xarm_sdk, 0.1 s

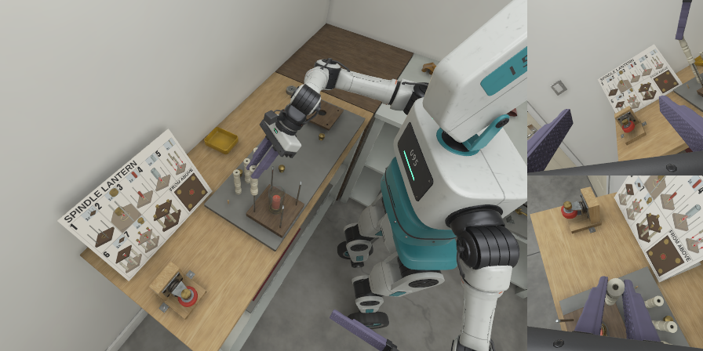R 571 -29 291, 51 25 -83, 44 -90 0, 22. L 418 418 315, 83 -55 -7, -53 -75 -40, 128. Base. Camera 553 500 1012, -1 -58 -82, -100 0 2
right.set_servo_cartesian([571.0, -28.8, 291.5, -179.9, -34.3, 25.9])
right.set_gripper_position(149)
left.set_servo_cartesian([417.9, 418.2, 315.0, -99.9, -66.1, -114.6])
left.set_gripper_position(850)
base.move(0.0, 0.0, 0.0)

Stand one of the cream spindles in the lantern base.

right.set_servo_cartesian([571.1, -28.8, 286.6, -179.8, -34.3, 25.9])
right.set_gripper_position(57)
left.set_servo_cartesian([417.9, 418.2, 314.9, -99.9, -66.1, -114.6])
base.move(-0.1, 0.0, 0.0)
